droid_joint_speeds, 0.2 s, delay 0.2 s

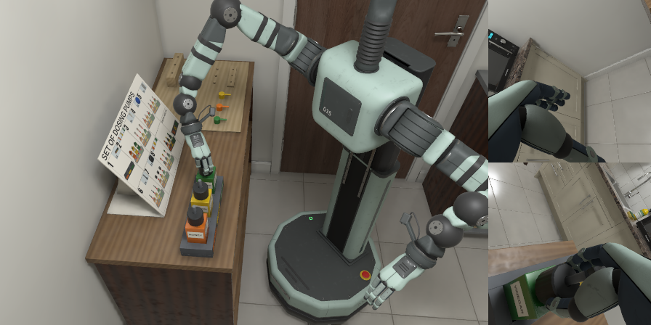R joints 133 22 -2 102 -28 -30 -84, 475 -190 150, 0 0 -100, 18 98 0, 37, tips 12 15 104, 20 66 105, 4 64 105, -9 34 52. L joints 128 113 77 133 80 8 -73, 341 419 192, 1 1 -100, -100 5 -1, 81, tips 13 10 103, 18 -89 104, 3 -89 105, -11 -90 102. Torso joints 776. Base. Camera 849 584 1067, -38 -57 -73, -83 56 0

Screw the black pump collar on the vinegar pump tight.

[0.32, 0.03, 0.04, 0.77, 0.52, 1.46, 1.15, 0.72, -0.007, -0.059, 0.025, 0.005, 0.029, 0.008, 0.004, 0.029, 0.013, 0.000, 0.003, -0.006, 0.00, -0.01, -0.01, -0.01, -0.01, 0.00, 0.00, 0.00, 0.000, 0.000, 0.000, 0.000, 0.000, 0.000, 0.000, 0.000, 0.000, 0.000, 0.000, 0.000, 0.000, 0.000, 0.000, 0.00]
